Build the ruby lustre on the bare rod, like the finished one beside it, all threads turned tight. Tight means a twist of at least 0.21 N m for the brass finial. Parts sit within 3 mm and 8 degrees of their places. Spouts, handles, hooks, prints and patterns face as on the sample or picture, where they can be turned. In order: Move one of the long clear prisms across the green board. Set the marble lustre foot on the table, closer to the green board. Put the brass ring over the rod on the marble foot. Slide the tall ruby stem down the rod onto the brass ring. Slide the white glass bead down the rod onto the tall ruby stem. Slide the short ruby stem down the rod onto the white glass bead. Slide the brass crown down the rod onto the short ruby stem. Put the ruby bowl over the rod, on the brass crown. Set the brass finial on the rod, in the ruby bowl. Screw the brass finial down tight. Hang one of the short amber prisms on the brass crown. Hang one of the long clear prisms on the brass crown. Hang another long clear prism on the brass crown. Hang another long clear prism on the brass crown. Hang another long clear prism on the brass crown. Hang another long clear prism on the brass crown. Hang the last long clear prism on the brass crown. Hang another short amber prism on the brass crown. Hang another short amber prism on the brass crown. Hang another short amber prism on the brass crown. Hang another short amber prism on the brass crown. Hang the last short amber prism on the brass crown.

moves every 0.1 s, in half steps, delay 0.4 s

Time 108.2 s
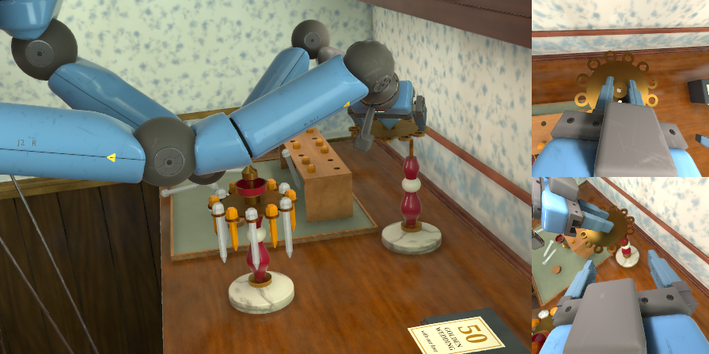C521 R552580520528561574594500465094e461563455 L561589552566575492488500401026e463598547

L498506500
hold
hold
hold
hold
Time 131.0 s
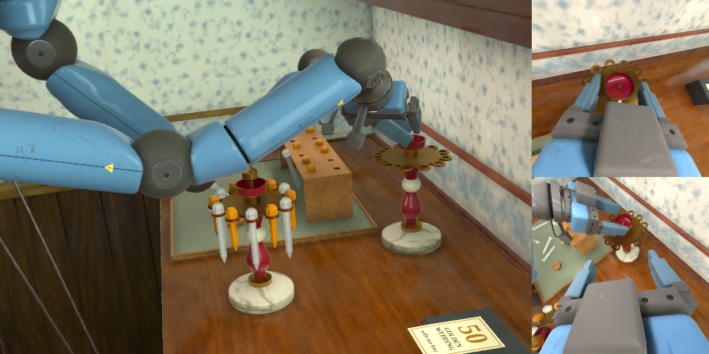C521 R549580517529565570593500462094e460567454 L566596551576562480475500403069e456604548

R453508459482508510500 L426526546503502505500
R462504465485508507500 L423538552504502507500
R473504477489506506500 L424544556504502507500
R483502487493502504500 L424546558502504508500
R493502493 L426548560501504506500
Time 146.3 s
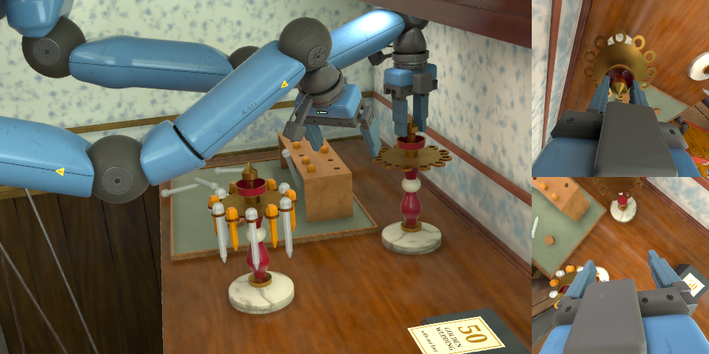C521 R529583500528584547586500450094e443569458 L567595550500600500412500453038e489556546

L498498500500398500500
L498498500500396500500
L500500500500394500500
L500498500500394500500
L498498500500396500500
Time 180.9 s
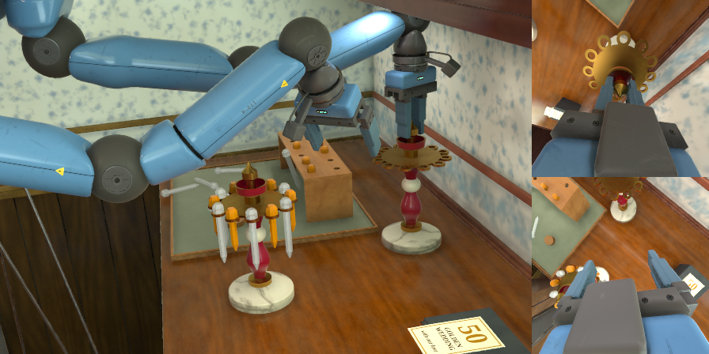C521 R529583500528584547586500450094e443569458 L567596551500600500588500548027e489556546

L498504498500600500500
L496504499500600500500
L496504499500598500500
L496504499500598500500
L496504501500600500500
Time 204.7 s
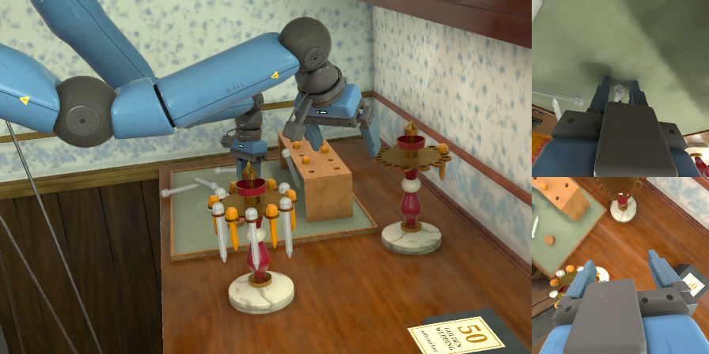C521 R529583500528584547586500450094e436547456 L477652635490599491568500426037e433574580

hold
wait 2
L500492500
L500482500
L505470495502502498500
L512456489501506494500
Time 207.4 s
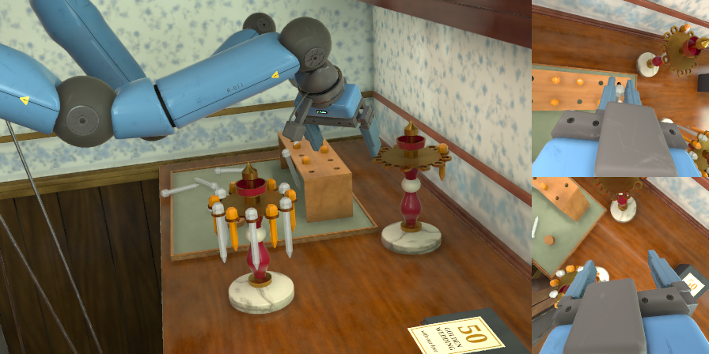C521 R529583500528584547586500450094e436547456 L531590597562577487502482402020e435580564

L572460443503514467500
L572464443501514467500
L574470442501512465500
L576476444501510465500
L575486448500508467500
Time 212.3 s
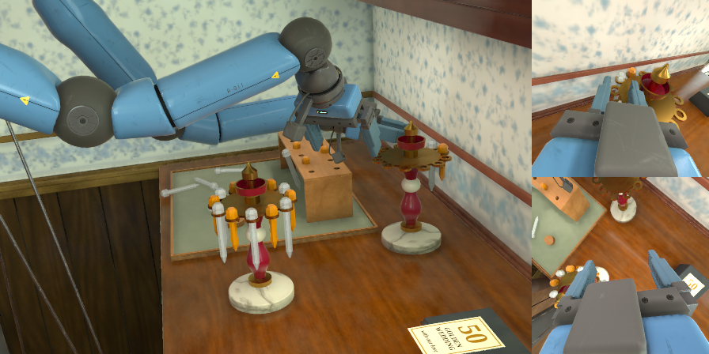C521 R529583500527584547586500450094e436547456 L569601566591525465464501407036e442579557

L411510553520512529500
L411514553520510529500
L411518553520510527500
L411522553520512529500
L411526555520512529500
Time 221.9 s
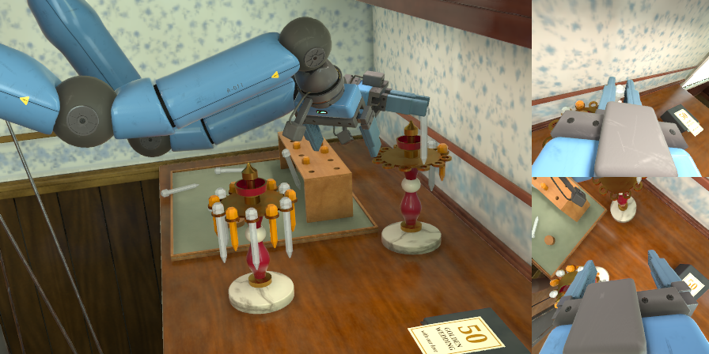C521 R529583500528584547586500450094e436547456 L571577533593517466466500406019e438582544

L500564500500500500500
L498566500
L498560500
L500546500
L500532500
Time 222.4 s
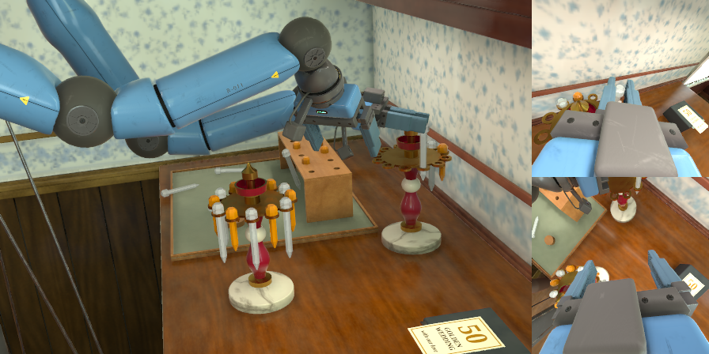C521 R529583500528584547586500450094e436547456 L571587533592517466466499406019e437582544

L498518500
L498508498500500500510
L500502498500500500505
hold
L500498500
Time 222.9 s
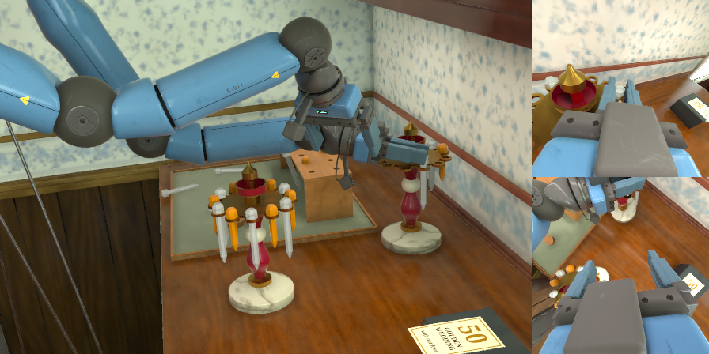C521 R529583500528584547586500450094e436547456 L571602533592517466466500406019e437582544

hold
hold
hold
hold
L493498504
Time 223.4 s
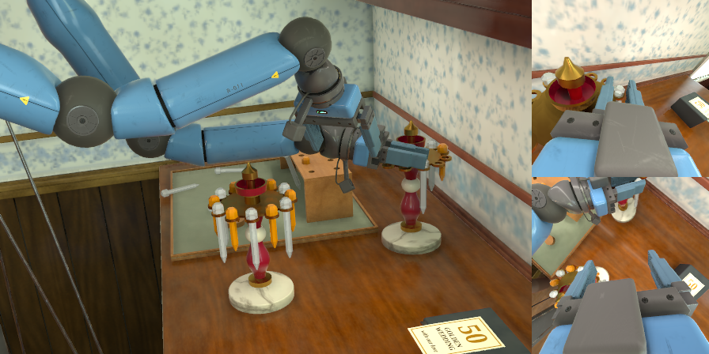C521 R529583500528584547586500450094e436547456 L571603533593517466466500406025e438582544

L485496505
L473494509498498502500
L462490514496498503500
L447486519491496508500
L437480521486494511512
L432478526481490516500
L431480530477488519500
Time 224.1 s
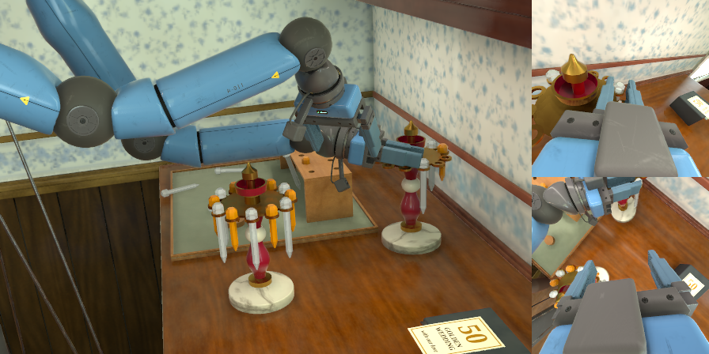C521 R529583500527584547586500450094e436547456 L568602534593518466466499406024e434584544

L433482534476486521500
L438486537474486522500
L445490542474484522500
L450494545474482522500
L453498548474482522500
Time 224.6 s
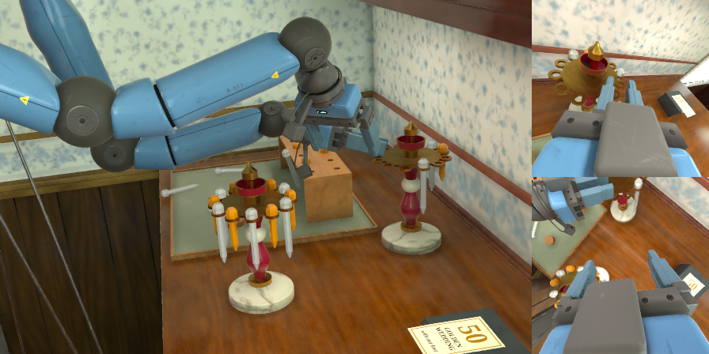C521 R529583500528584547586500450094e436547456 L550597541592525470475481405027e418589543

L453502552474482522500
L458504555475480519500
L460506555475480519500
L461508557475480519500
L461510559477478519500
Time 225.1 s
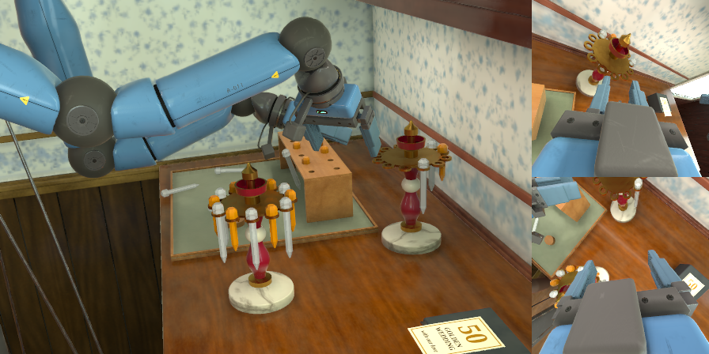C521 R529583500528584547586500450094e436547456 L535595553590538477496455411036e408590542

L463512559477476519500
L463514559477476519500
L463514561477476517500
L463514561477476517500
L461514559479476517500
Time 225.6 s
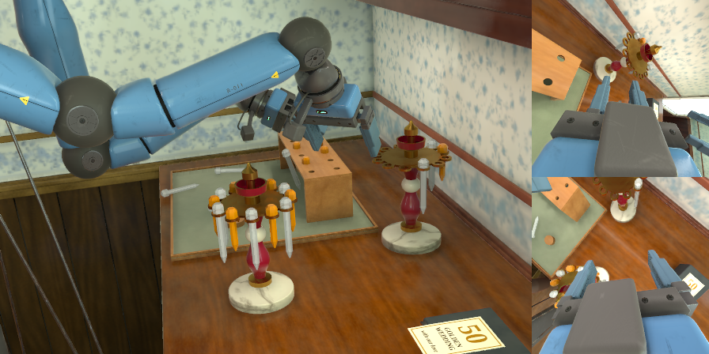C521 R529583500528584547586500450094e436547456 L523597569585550484523437426036e405590542

L459516559479474517500
L459516557479474517500
L458516555479474517500
L458516555481472516500
L458516553481472516500
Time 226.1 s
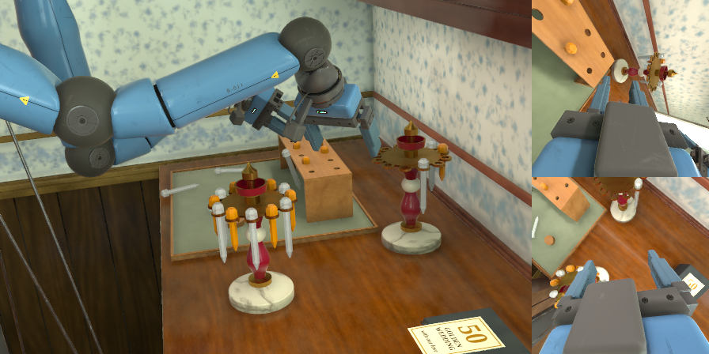C521 R529583500528584547586500450094e436547456 L513601586579561491549429450036e406590544

L455516552480472514500
L453516552480472514500
L453516552480472514500
L453518552482470514500
L453518550482470514500
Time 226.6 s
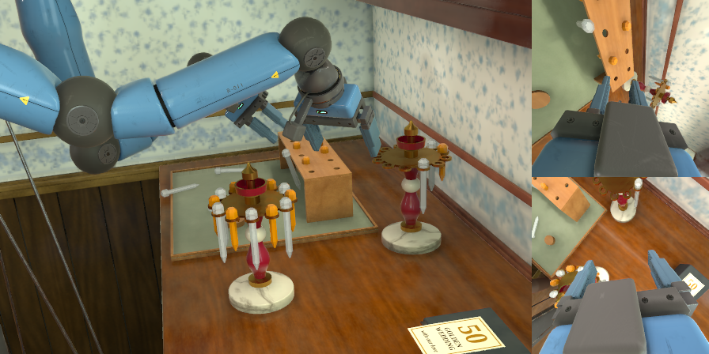C521 R529583500528584547586500450094e436547456 L501606601570571497569431480036e408590548

L453516548482470514500
L454518546482470514500
L454518546484468513500
L454518546484468513500
L456518546484468511500
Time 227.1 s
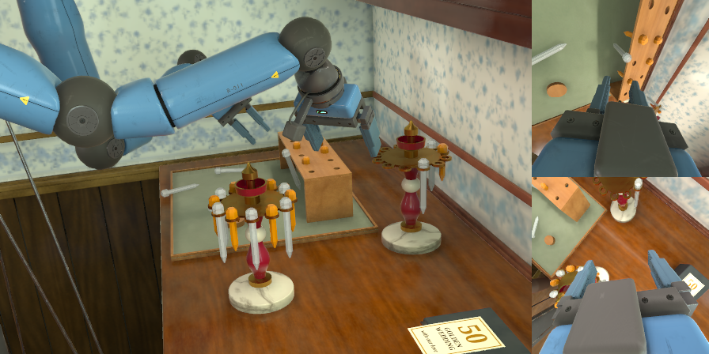C521 R529583500528584547586500450094e436547456 L488611616560580502579440513036e409589553

L456518546484468511500
L456520546486468513500
L458520545486468513500
L460522545486468511500
L464522544486468511500
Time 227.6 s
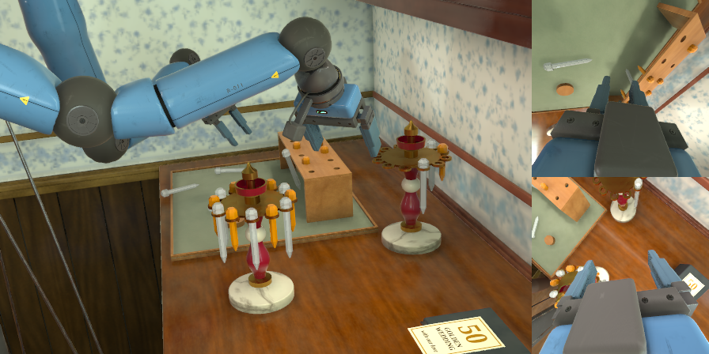C521 R529583500528584547586500450094e436547456 L476616629549587504576454546036e411588559

L464522544486466511500
L466522544488466511500
L466524546488466513500
L470526545488466513500
L474526544490466510500
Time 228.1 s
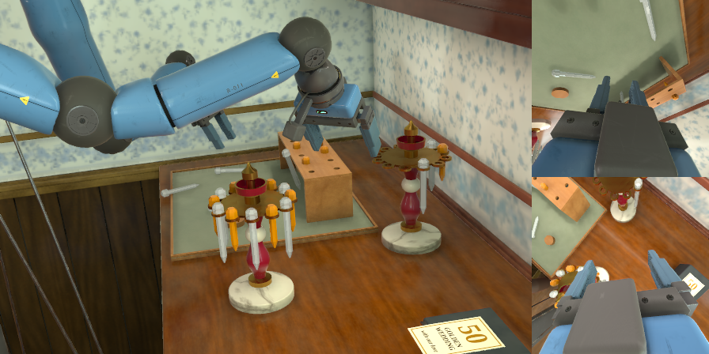C521 R529583500528584547586500450094e436547456 L464622642538592505562471573036e412585567

L476528544490466510500
L479528545490468512500
L481528545490468512500
L484526544492468510500
L487522535493472507500
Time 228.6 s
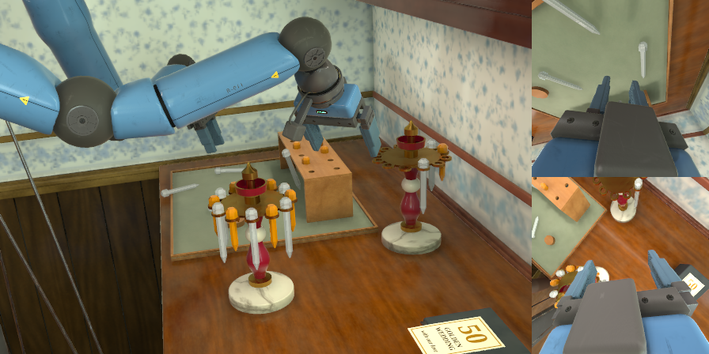C521 R529583500528584547586500450094e436547456 L456629654526596504536486592036e414581577

L489518527493478507500
L493512518495486505500
L496506511498492502500
L497502505500496502500
hold
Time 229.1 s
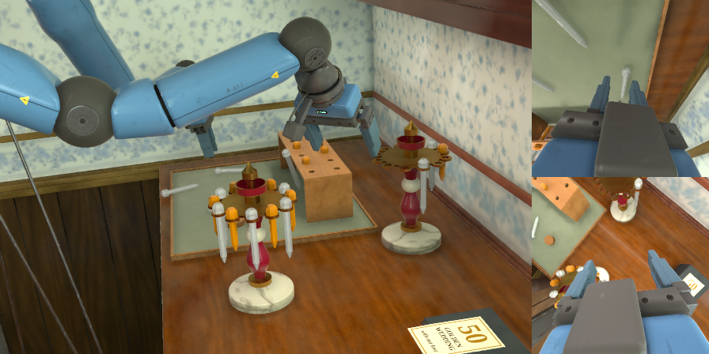C521 R529583500528584547586500450094e436547456 L451637666516599501507498600036e417574589

hold
hold
hold
L502508500
L504520501
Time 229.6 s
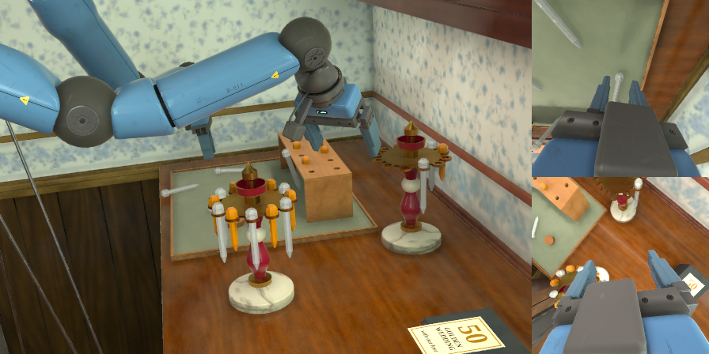C521 R529583500528584547586500450094e436547456 L450639669513599500500500600036e418571593

L506534501
L508546498
L506544499
L504534501
L504522501
L502510502
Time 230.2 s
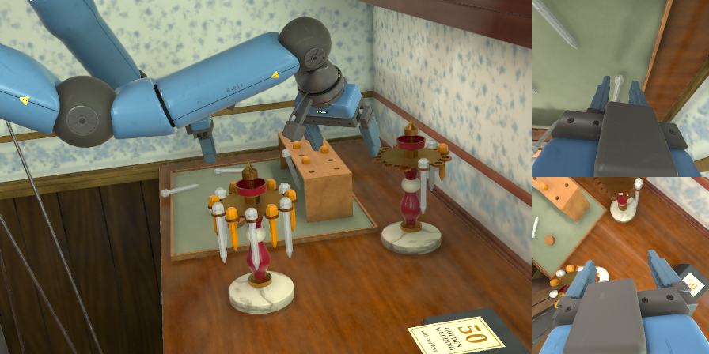C521 R529583500528584547586500450094e436547456 L451643669512599500500500600036e419570594

L500504500
hold
hold
L500498500500500500471
hold
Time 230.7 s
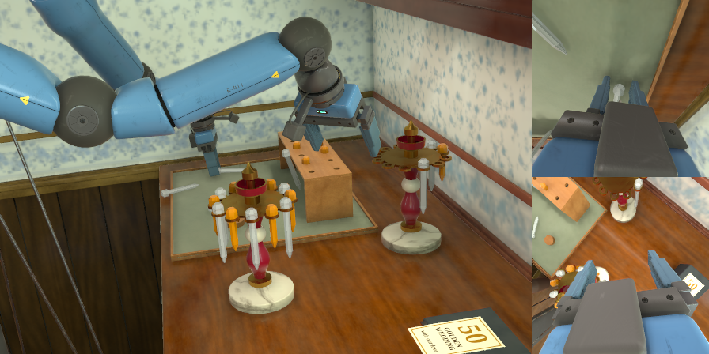C521 R529583500528584547586500450094e436547456 L452652669513599500500500600036e420567598

hold
hold
hold
hold
hold
hold
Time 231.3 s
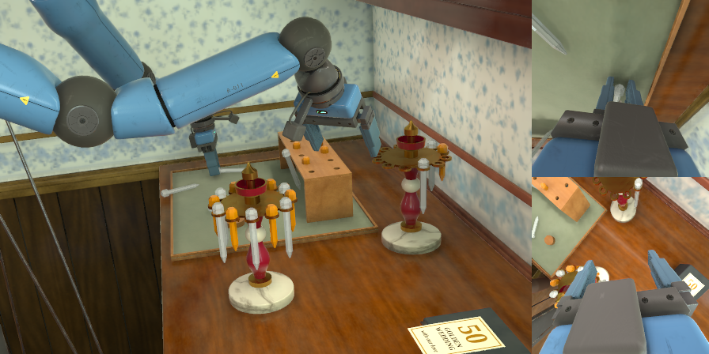C521 R529583500528584547586500450094e436547456 L452652669513599500500500600020e420567598

L498494498
L500486498
L504476497502504498500
L509468492501510496500
L518464486503516495500
L525462481505520493500
L529468474504526491500
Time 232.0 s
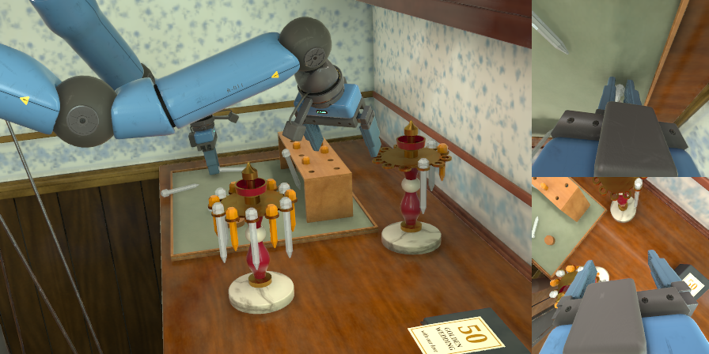C521 R529583500528584547586500450094e436547456 L452651669512599500500500600020e420568597

L535474470506532489500
L539476470507534486500
L538476468507534486500
L538476468508534488500
L538476468508534488500
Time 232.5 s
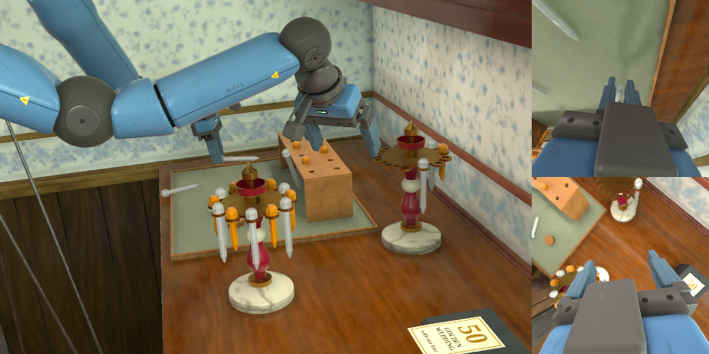C521 R529583500528584547586500450094e436547456 L457641664518598501516496599020e419573589

L538478468508534488500
L538478468508534488500
L538476468510534488500
L536476468509532486500
L538476468509532486500
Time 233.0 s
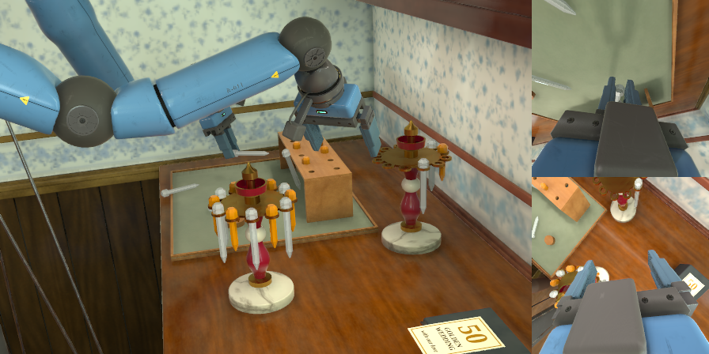C521 R529583500528584547586500450094e436547456 L468635655530595500547485587020e419578582

L538476466512532487500
L538474468512532487500
L538476468511532485500
L536476466511532485500
L538476466513532485500
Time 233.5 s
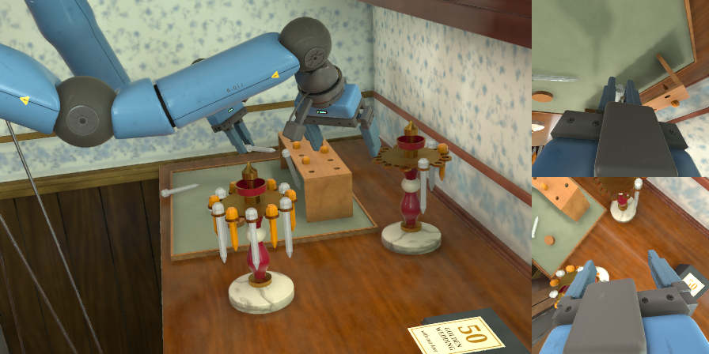C521 R529583500528584547586500450094e436547456 L479629646541591498569471566020e419580577

L538474468513532485500
L538474466513532485500
L538476466513532485500
L536476466513530485500
L538474466515530485500
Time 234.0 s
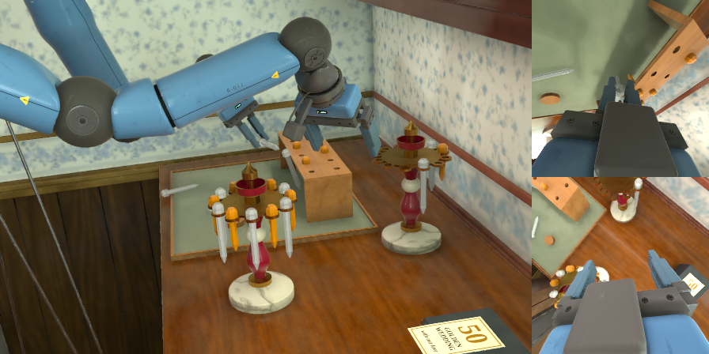C521 R529583500528584547586500450094e436547456 L490622637551586494581454538020e419582572

L538474468515530485500
L538474466515530485500
L538474466515528485500
L538474466515528483500
L536474466517528482500
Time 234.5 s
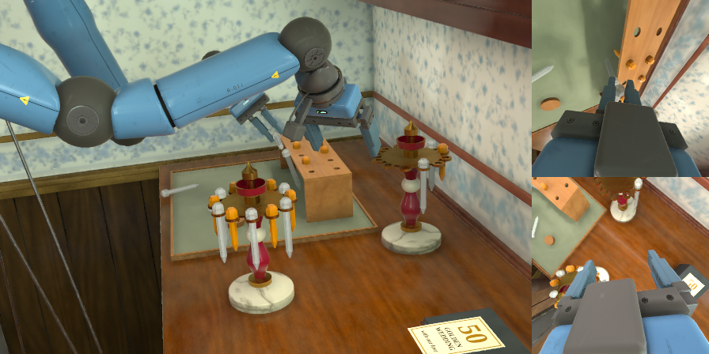C521 R529583500528584547586500450094e436547456 L500615628560579489580440506020e421583569

L536474466517528482500
L538474466517528482500
L538474466517528482500
L538474464516526480500
L538474464516526480500
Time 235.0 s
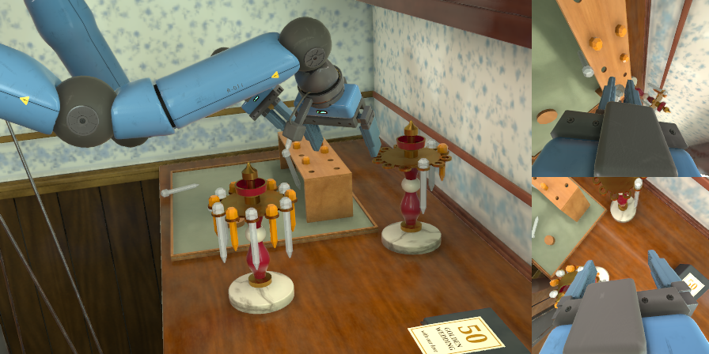C521 R529583500528584547586500450094e436547456 L511608618568571483567430475020e422583567

L538474464516526480500
L538472466518526480500
L538472466518526480500
L538472464518524480500
L538474464518524478500
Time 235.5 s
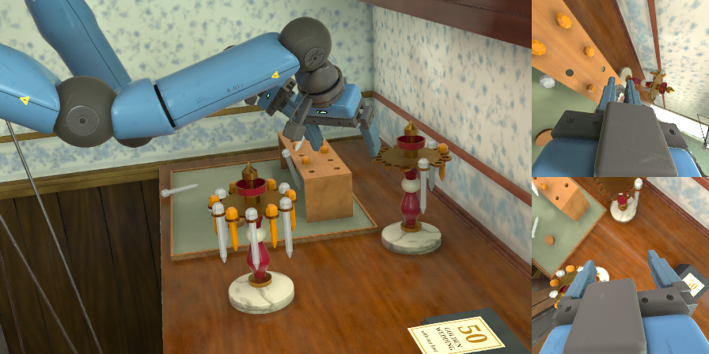C521 R529583500528584547586500450094e436547456 L522601608574562475544427448020e425583566

L538474464518524478500
L536472464518522478500
L538470464518522476500
L538472464518522476500
L538472464518522476500
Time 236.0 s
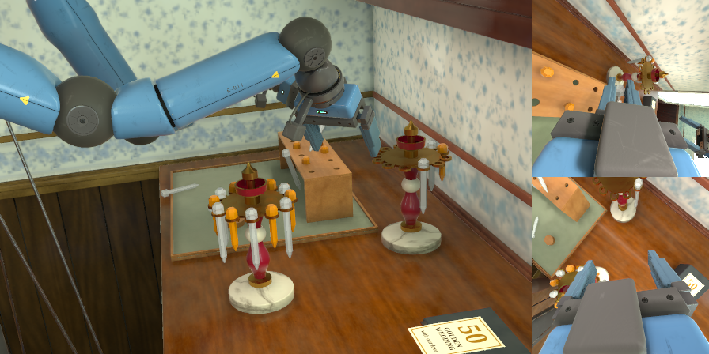C521 R529583500528584547586500450094e436547456 L533594598578552466514432428020e429582566

L538472464518520476500
L537472462518520476500
L537472462519520474500
L538472464519518474500
L536472464517518474500
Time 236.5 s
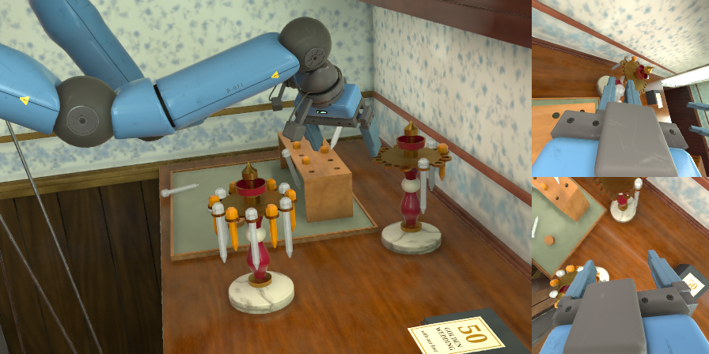C521 R529583500528584547586500450094e436547456 L543586588580541457483446417020e434580566

L538470464517518474500
L538472464517516474500
L536474464517514472500
L532480467515514474500
L527488472512512479500
